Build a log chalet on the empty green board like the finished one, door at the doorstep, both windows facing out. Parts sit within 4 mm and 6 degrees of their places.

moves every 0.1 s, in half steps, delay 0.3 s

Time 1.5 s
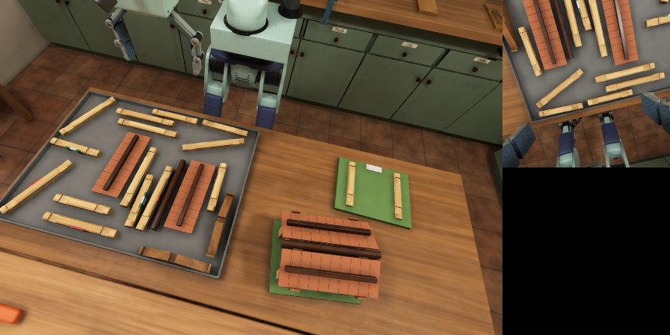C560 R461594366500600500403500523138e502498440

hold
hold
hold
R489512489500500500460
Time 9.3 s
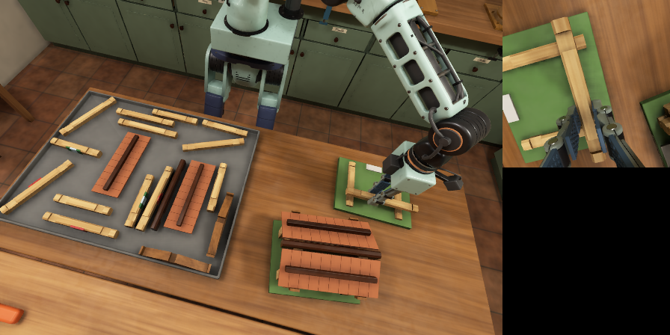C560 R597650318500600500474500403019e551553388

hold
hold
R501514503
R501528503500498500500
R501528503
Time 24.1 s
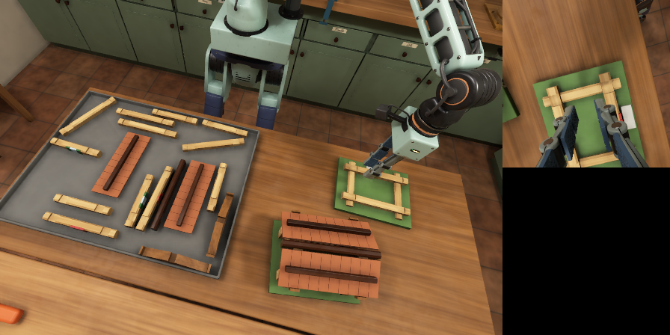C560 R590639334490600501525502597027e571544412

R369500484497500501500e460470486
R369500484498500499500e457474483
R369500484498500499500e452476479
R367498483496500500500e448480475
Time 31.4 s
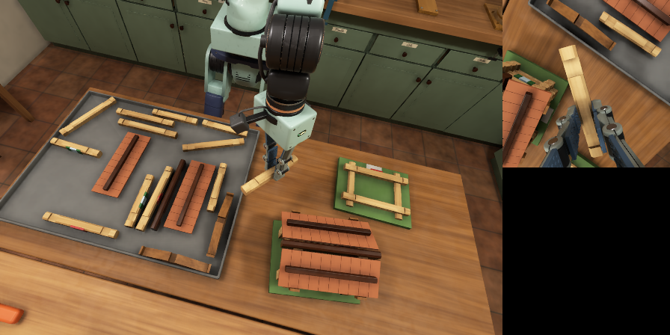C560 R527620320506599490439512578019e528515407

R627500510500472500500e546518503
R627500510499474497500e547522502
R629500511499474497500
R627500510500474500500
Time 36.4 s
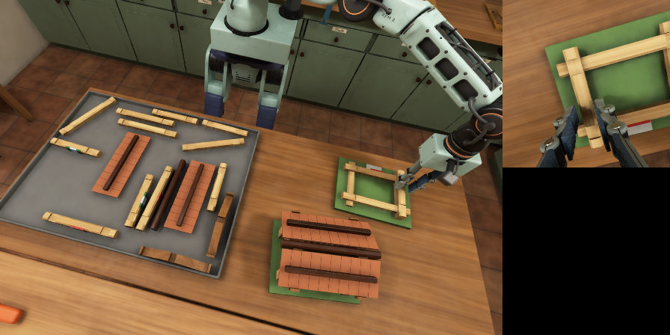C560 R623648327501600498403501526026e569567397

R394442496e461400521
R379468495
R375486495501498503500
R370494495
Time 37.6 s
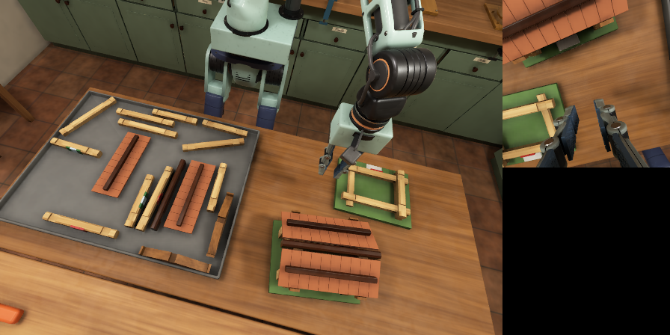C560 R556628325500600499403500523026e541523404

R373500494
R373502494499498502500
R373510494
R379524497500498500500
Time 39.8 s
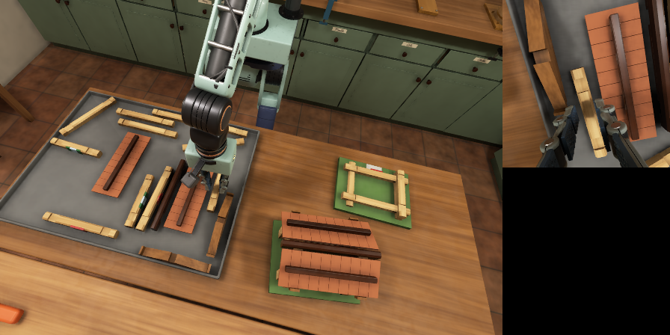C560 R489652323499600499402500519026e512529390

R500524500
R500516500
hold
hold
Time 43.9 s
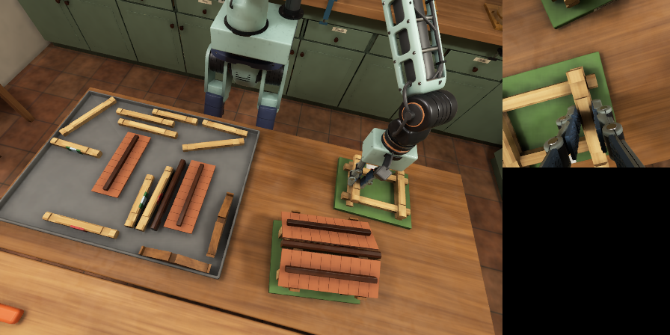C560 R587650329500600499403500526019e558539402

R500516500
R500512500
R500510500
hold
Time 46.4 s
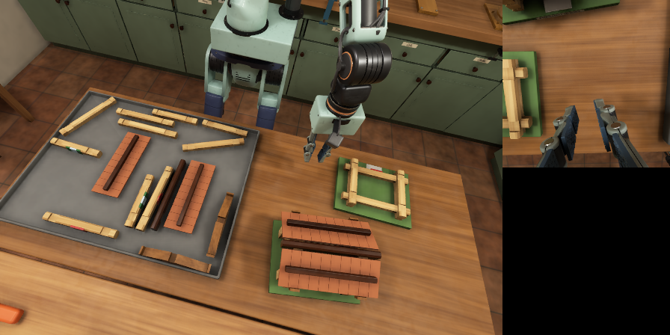C560 R551638342500600499400500498026e538516412

R381500543501462503500
R381500543502460501500
R383500539502460501500
R380500540501460503500
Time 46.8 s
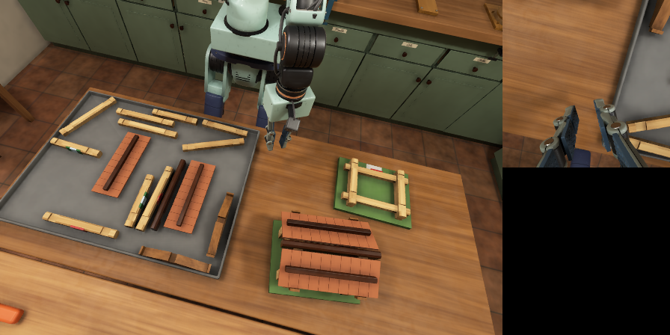C560 R526638352500600499405500470026e525509416

R382500541501460503500
R382500541501460503500
R382500541501460503500
R382500541500460500500
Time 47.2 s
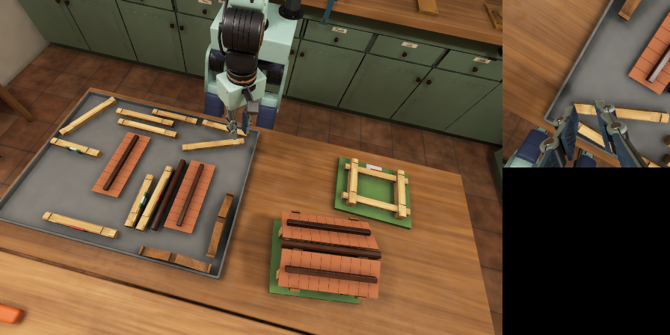C560 R500638361500600499417500444026e512504421

R381500543500462500500
R382500541501464503500e462502504
R382500541501464503500
R382504541501466503500
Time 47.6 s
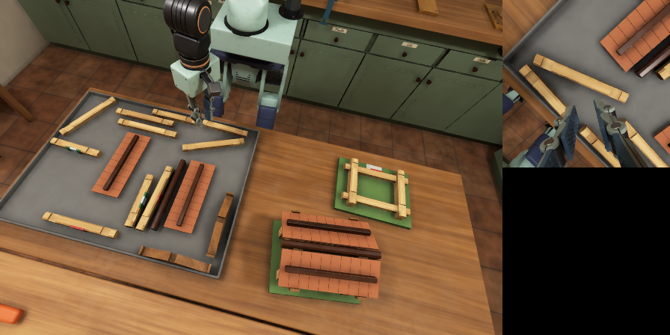C560 R475638370501600499437500422026e501503424

R381506543501470503500
R390512538501474503500
R400520535499478502500
R415530529499482502500
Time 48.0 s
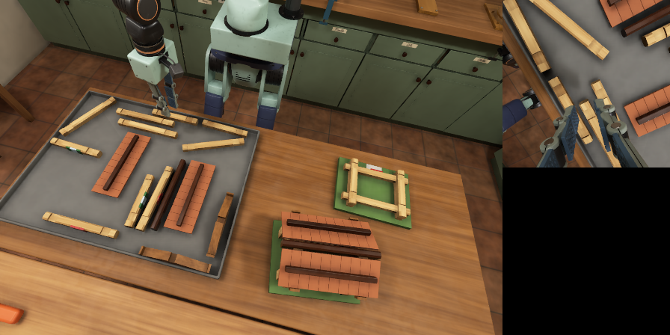C560 R449638380501600500459500409026e490504425

R435538523499486502500
R458542513501492503500
R478542506
R493534501
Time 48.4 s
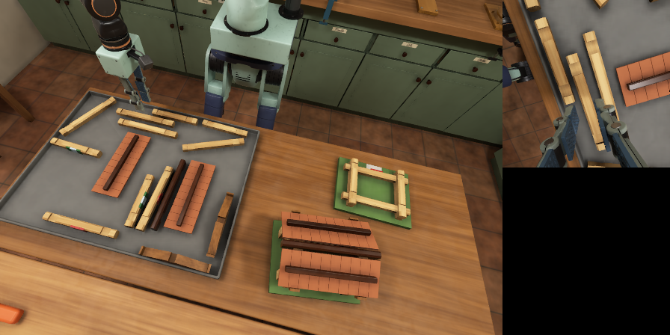C560 R429643387501600500473500404026e478508424

R500522500
hold
R502502501
hold
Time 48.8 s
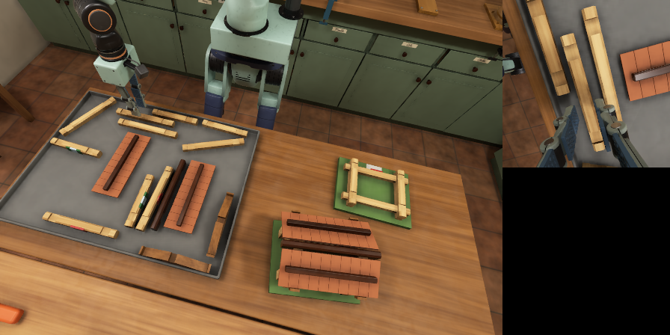C560 R425651388500600500476500403026e471513420

hold
R498512499498498499500
R498522499
R498524499
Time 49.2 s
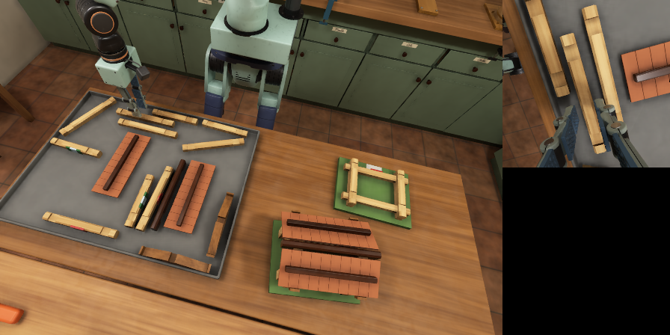C560 R425652389500600500476500403026e471513420

R501522498
R500524500
R500524500e493514484
R500514500
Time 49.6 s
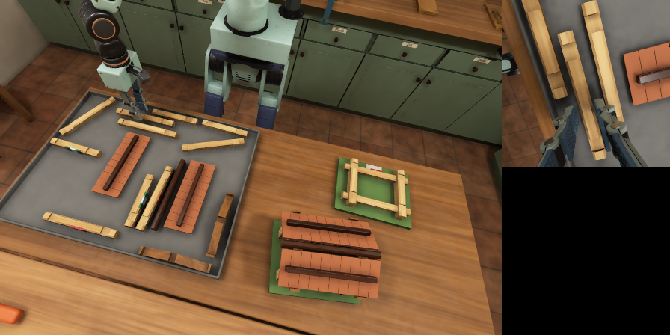C560 R425656388500600500477500403026e468515419

hold
hold
hold
hold
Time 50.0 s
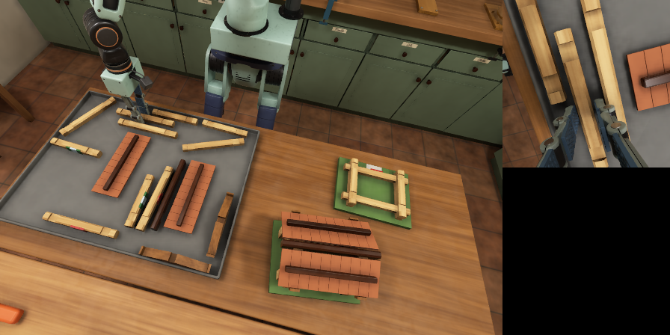C560 R425660388500600500477500403026e467518416

R500500500500500500474
hold
hold
hold
hold
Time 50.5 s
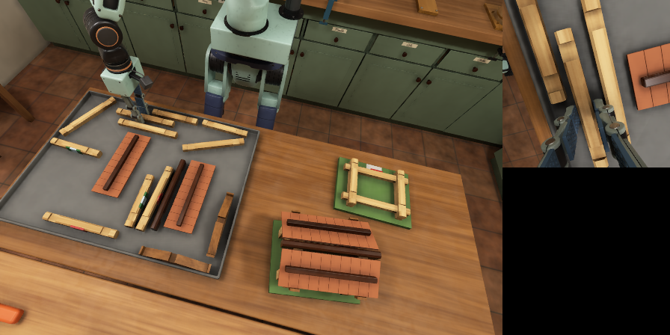C560 R425660388500600500477500403020e467517416

hold
R500490500
R500470500
R505446498
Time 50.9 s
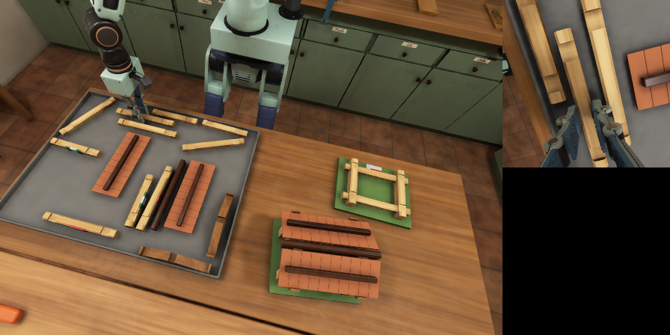C560 R425660388500600500477500403019e467517416

R515426495
R538420485
R571424473
R600442460
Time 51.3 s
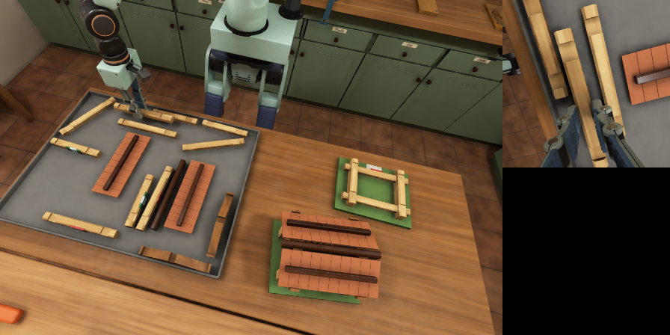C560 R426651388500600499477499403019e470514419

R613464455
R618484453
R621494451
R621498451
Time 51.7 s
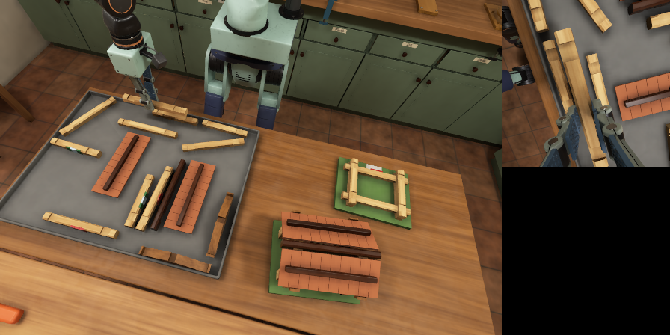C560 R442637381499600499476499403019e484505426

R623500452501502498500
R623500452
R623500452e543504483
R621500451e545506479
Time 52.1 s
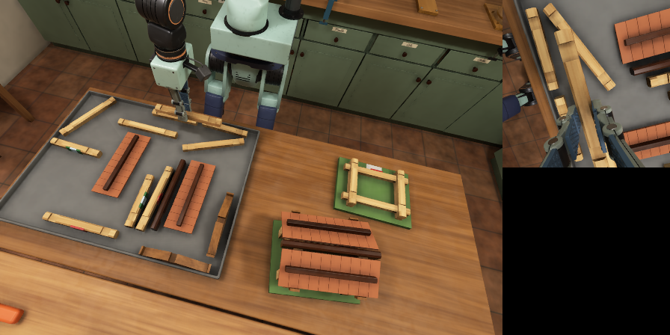C560 R468636371499600500476500403019e495503426

R623500452
R621500451499500497500
R619500451
R620500453
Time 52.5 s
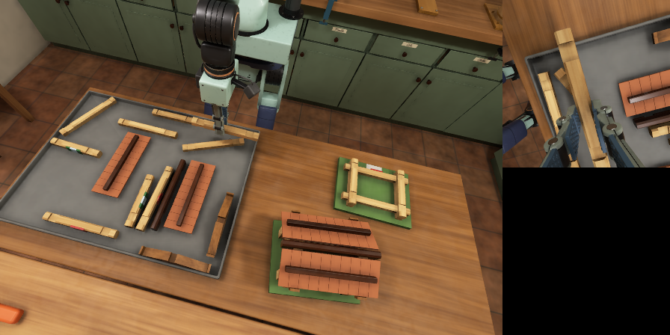C560 R494636360499600500476500403019e504503422

R623500452
R623500452
R621500451
R618500453498502499500e558534469
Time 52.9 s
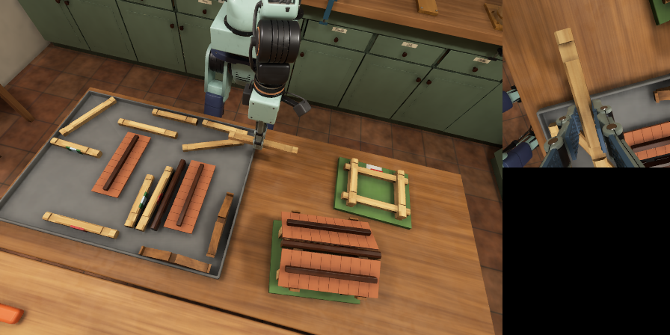C560 R520636349500600500476500403019e513507416

R620500453
R623500452
R621500451
R621502451
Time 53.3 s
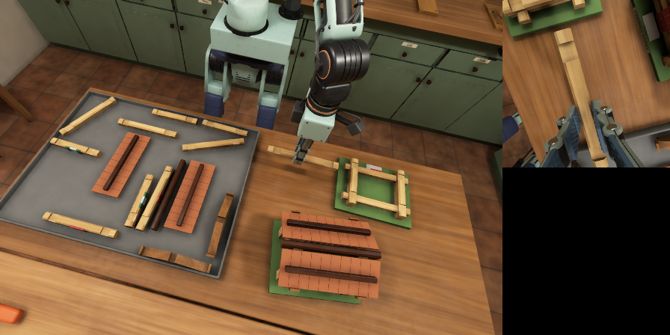C560 R546636339499600500475500403019e524514408

R623504452
R616508454
R605514458
R590522465
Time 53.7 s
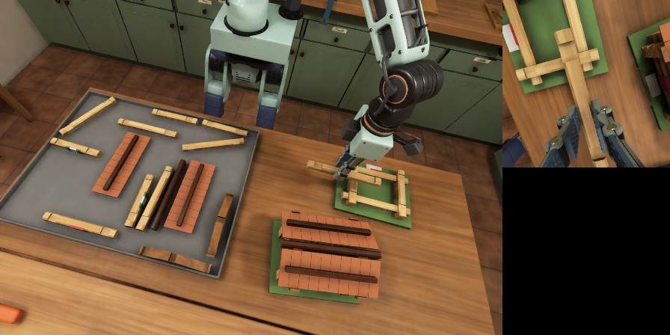C560 R573636328499600500475500403019e537525400

R572530471
R549536479
R525538486
R509532493
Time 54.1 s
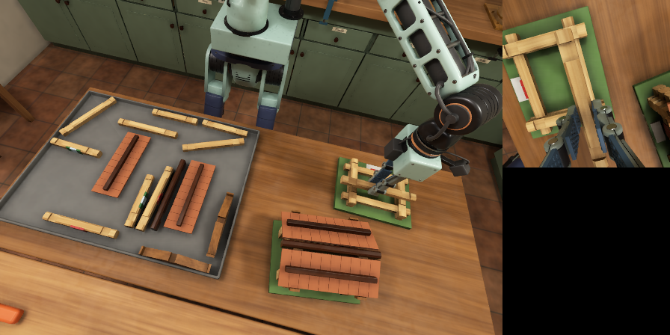C560 R594640320499600500475500403019e549543392

R503518497
R500508500
hold
hold
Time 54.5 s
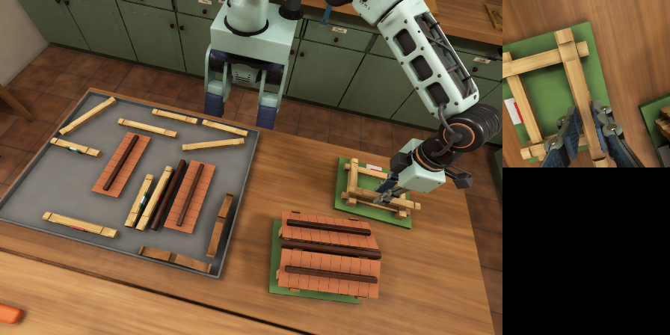C560 R599647317499600499475499403019e553554389

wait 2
R500510500
R502518501
R502520501503500499500
R500514500
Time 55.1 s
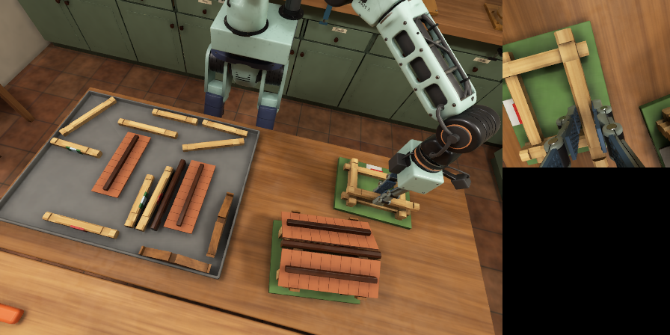C560 R599648317500600499475499403019e553554389

R498512499
R500510500
R500506500
R500502500
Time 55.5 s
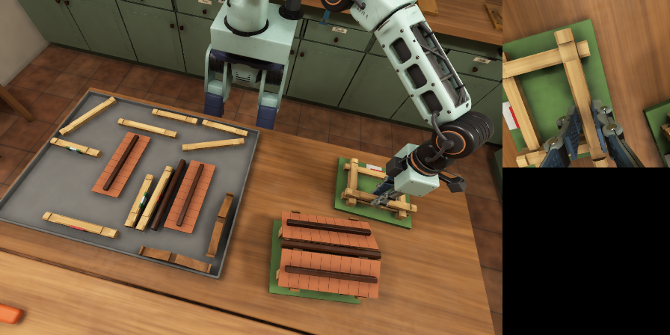C560 R599651317500600500475500403019e553557388

hold
hold
R500500500500500500510
hold
hold
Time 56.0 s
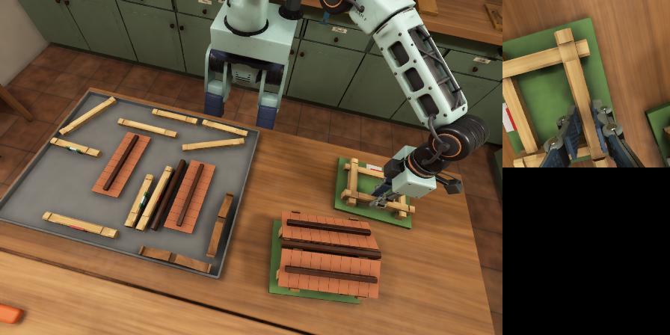C560 R599653317500600500475500403019e554557388

hold
R500488500
R500468500
R496444500
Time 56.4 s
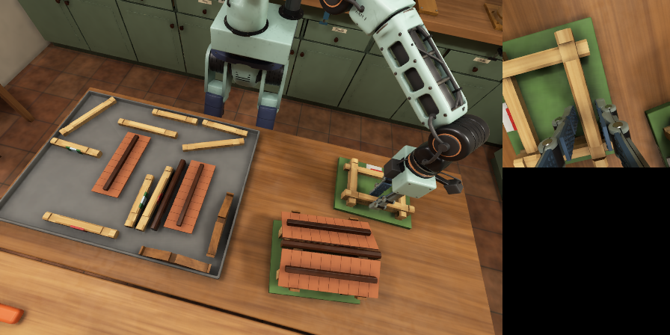C560 R599653317500600500475500403029e554557388

R489424500
R470412499497500501500
R441408496
R410418494e455422521
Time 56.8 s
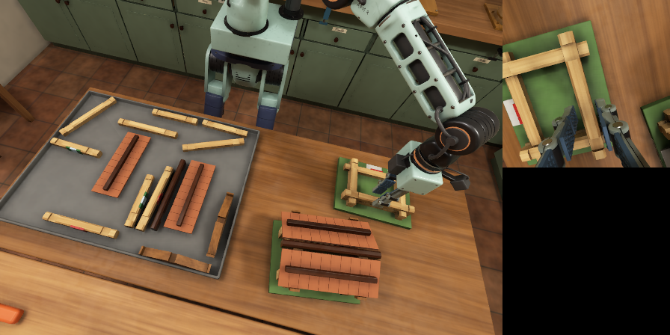C560 R599646317500600500475500403029e553554389

R387440491497500501500
R379466490
R374484491497500501500
R370496491497500503500
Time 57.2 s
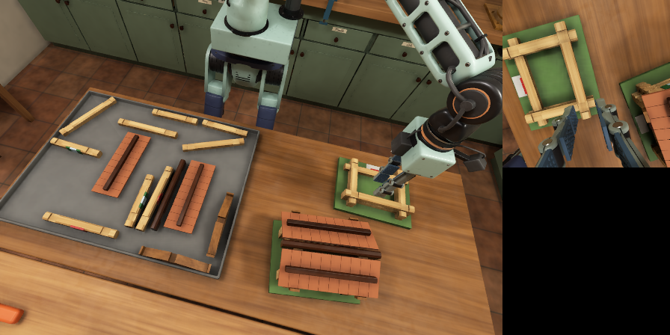C560 R587627317500600498475499403029e546539393

R369500493497500503500
R370500491497500503500
R371500489497500503500
R373498490495500502500
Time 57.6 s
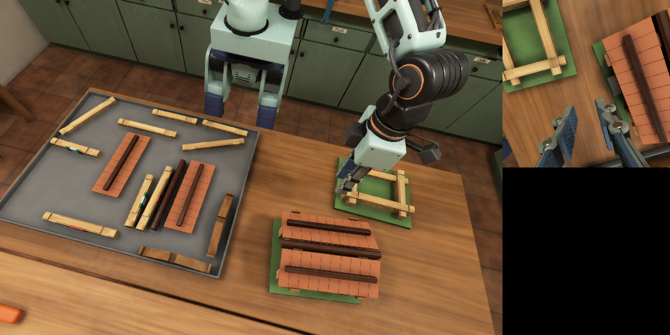C560 R560623315499600496475496403029e532526397

R372498492
R370500491495500502500
R368500490495500502500
R372500492495500502500e454496501
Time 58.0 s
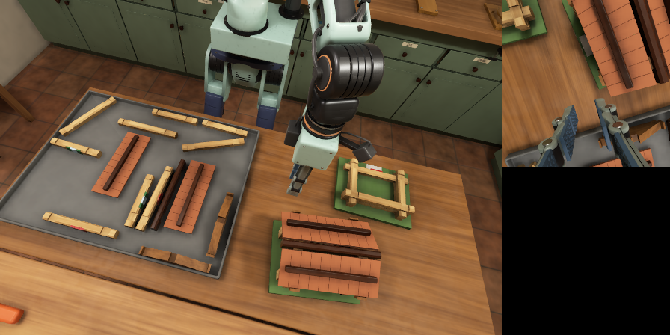C560 R532623313498600492475492403029e520520399

R370500491495500502500e455500499
R370500491495498502500
R370500491495500502500
R370500491495500502500
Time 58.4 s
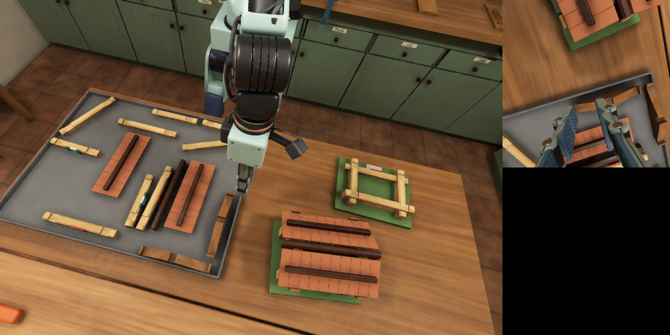C560 R503623312498599489475489404029e508518400

R368500490495500502500
R370500491495500502500
R370500491495500502500
R373502490495500502500
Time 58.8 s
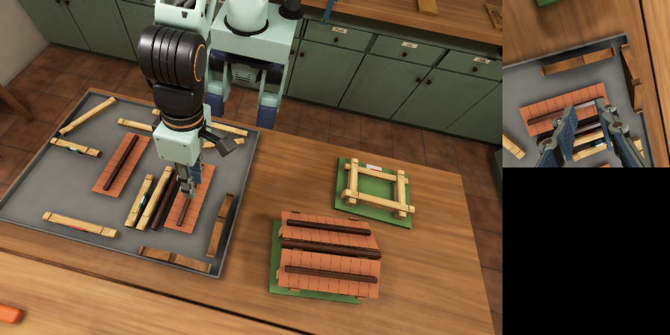C560 R475623310497599485476485404029e497519399

R370504491495500502500
R373512488
R372526485497500503500
R387548481495500502500
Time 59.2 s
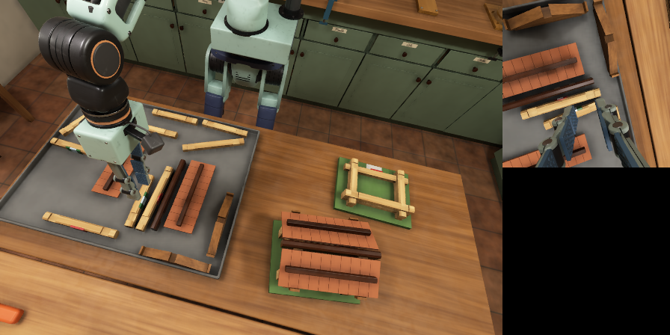C560 R447623308496598482476482405029e483525397

R408566478
R432574477
R457576478
R477570482497500503500
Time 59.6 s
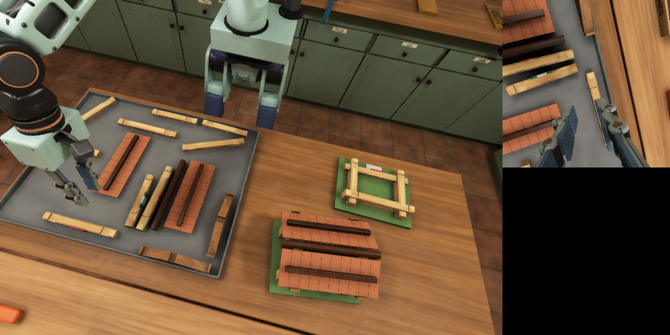C560 R421628306495598480477479405029e468539393

R489558485
R494544487
R497530490
R500516496
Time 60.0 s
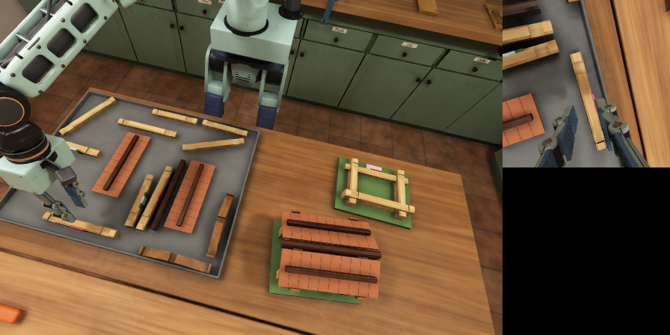C560 R410644302495598479477478405029e460557388

hold
hold
hold
R501512496
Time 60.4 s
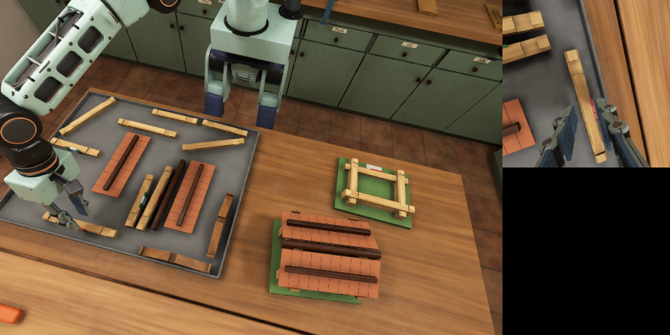C560 R409651300494597478477478405029e460562387

R503524493
R502534490501500498500
R499534491
R500522496
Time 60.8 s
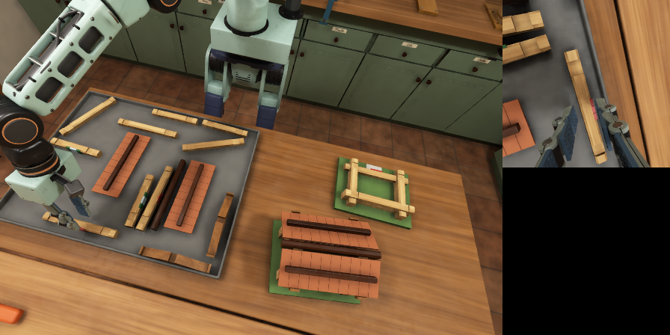C560 R409652300494597478477477405029e460563386

R501506498
hold
hold
R500502500500500500471
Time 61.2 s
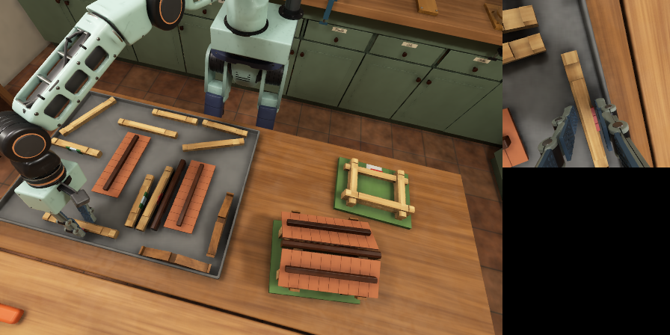C560 R409659298495598479477478405029e459570385

hold
R499500502
hold
R500498500
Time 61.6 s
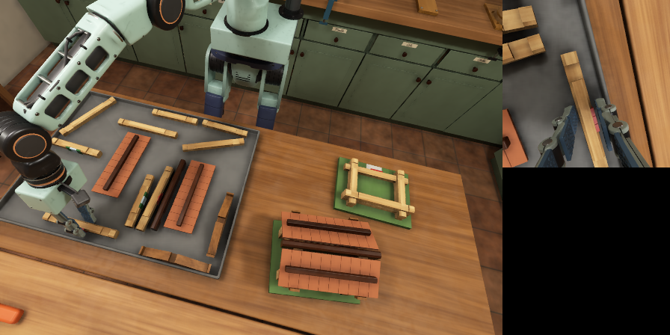C560 R409658298495597478477478405027e459570385

R500480500
R502458501500502500500
R514432503500506500500
R534420507500512500500e536414506
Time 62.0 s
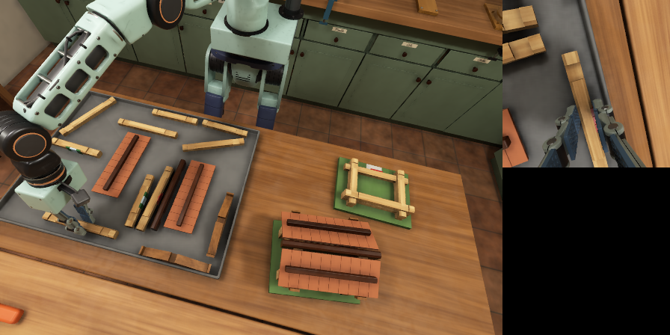C560 R409658298495598478477478405021e459570385

R568420514500524500500
R597432522500536500500
R618452528502544501500
R626474531503548499500
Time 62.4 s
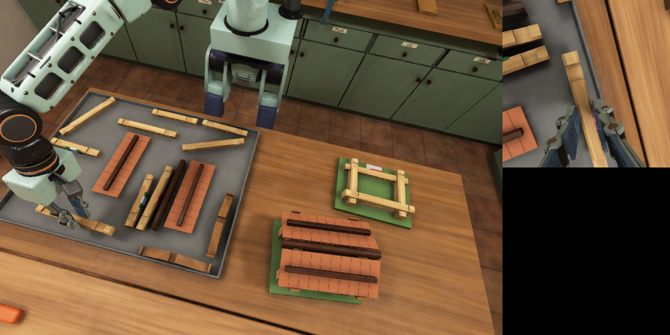C560 R412646299494597478473477407021e463558386

R630492531503554499500
R630500531503558499500
R631502529503560499500
R628502530503562499500
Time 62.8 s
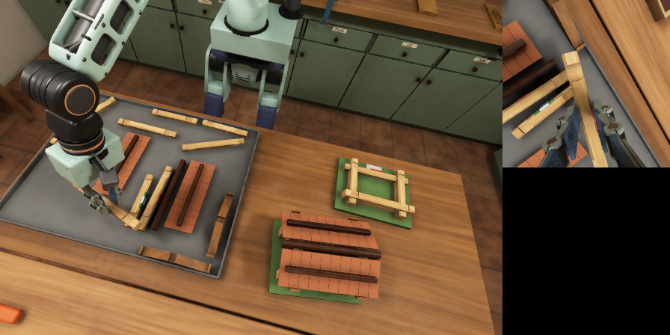C560 R436635304487597480445476420021e483534390

R626502531501566498500
R622500529501566498500e598502507
R618500528503564499500
R616502527503564499500
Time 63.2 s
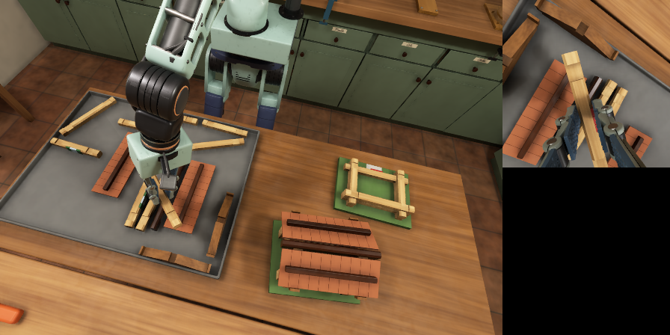C560 R464634310480597488416477451021e506526392

R616502527500566500500
R616500527500566500500
R614502526501566498500
R613502526501566498500
